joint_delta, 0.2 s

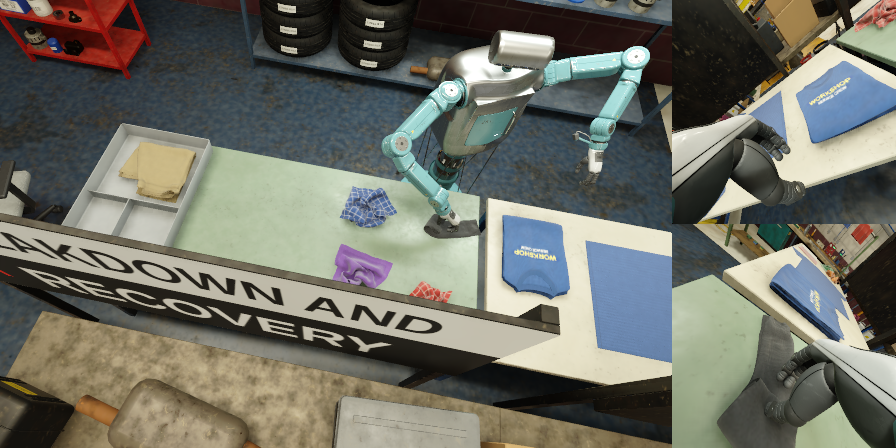R joints 78 66 -107 102 82 -28 -12, 429 -297 30, -7 -7 -100, 67 74 -10, 33, tips 15 22 125, 21 70 125, 4 70 126. L joints -35 123 25 125 61 -37 67, 462 279 223, 0 0 -100, -98 19 0, 44, tips 15 -18 124, 21 -76 125, 4 -76 126. Torso joints 355. Base. Camera 1024 -1097 1585, -42 19 -89, 32 95 5

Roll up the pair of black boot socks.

R467529513503574584402512t501492499i500506500m500506500 L500500500500500500500501t500500500i500501500m500500500 B500500500
